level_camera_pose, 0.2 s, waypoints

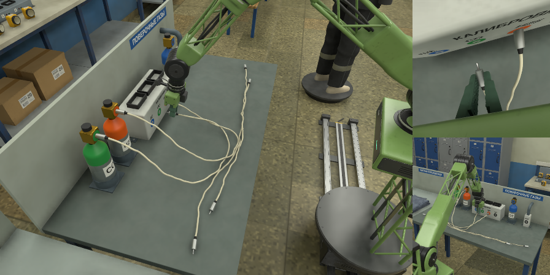R -136 739 901, -16 99 5, 27 0 96, 13. Base. Camera 797, 0 69 72, 100 0 0
R466685475484599505527500596013 B500500500

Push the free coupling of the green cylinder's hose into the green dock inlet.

R464687476484599504527500596000
